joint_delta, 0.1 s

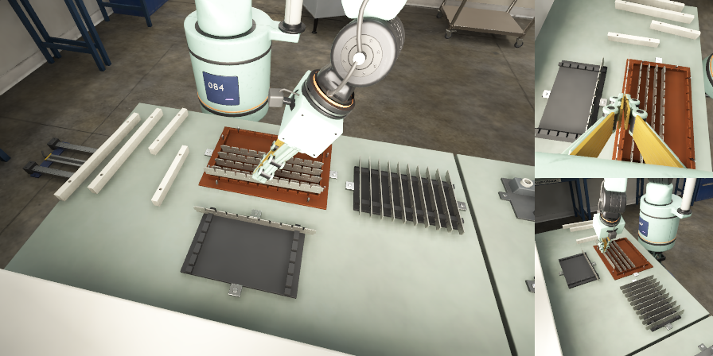R joints -38 39 125 -37 36 -19, 527 233 93, 3 -42 -91, -100 -1 -2, 1. Torso joints 198. Camera 909 310 581, -60 -10 -79, -20 98 3

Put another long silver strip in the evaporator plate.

R471488547515481525499
